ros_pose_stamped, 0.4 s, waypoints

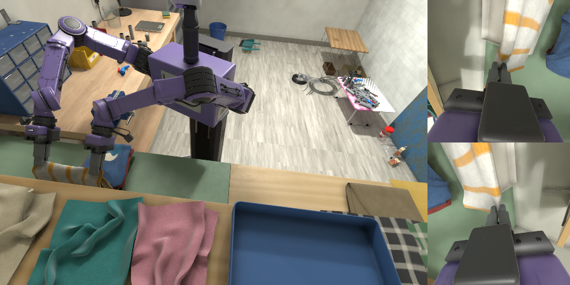R 644 -223 1032, 67 30 -68, 64 25 73, 8. L 573 -42 1032, 70 22 -68, -64 -24 -73, 8. Base. Camera 748 475 1686, -58 -28 -76, -50 87 6
right_pose: {position: {x: 0.6436, y: -0.2234, z: 1.0324}, orientation: {x: 0.512, y: 0.760, z: 0.338, w: 0.213}}
right_gripper: {position: 0.0078}
left_pose: {position: {x: 0.5733, y: -0.0419, z: 1.0317}, orientation: {x: -0.750, y: 0.528, z: -0.244, w: 0.315}}
left_gripper: {position: 0.0081}
base: {forward: 0.0000, left: 0.0000, turn_left: 0.000}

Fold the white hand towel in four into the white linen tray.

right_pose: {position: {x: 0.6440, y: -0.2227, z: 1.0341}, orientation: {x: 0.512, y: 0.760, z: 0.339, w: 0.213}}
right_gripper: {position: 0.0047}
left_pose: {position: {x: 0.5737, y: -0.0412, z: 1.0324}, orientation: {x: -0.750, y: 0.527, z: -0.245, w: 0.316}}
left_gripper: {position: 0.0046}
